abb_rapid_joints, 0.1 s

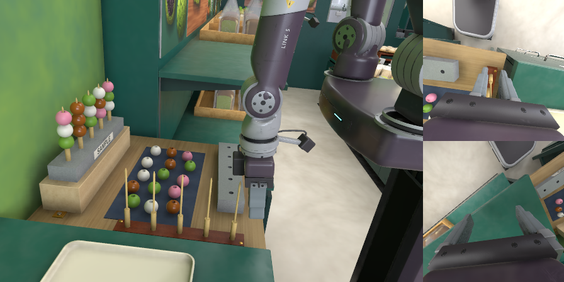R joints 54 1 13 129 0 37 -28, 219 -404 259, 0 0 -100, 43 90 0, 94. L joints 6 22 40 112 -3 12 -2, 314 217 77, -11 0 -99, -1 100 0, 26. Torso joints 781. Base. Camera 393 740 450, 3 -91 -42, -99 -8 9
T_ROB_R: MoveAbsJ [53.8,1.3,12.7,129.1,0.4,36.9,-28.5], vmax, fine, tool0;
T_ROB_R: g_MoveTo 94.0;
T_ROB_L: MoveAbsJ [5.8,22.0,39.9,112.2,-3.2,12.0,-2.3], vmax, fine, tool0;
T_ROB_L: g_MoveTo 26.5;
Set_torso [780.5];
Set_base [0.0,0.0,0.0];

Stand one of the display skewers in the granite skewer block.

T_ROB_R: MoveAbsJ [53.7,1.3,12.7,129.0,0.3,36.9,-28.4], vmax, fine, tool0;
T_ROB_L: MoveAbsJ [5.6,24.7,38.7,108.8,-2.7,13.8,-2.6], vmax, fine, tool0;
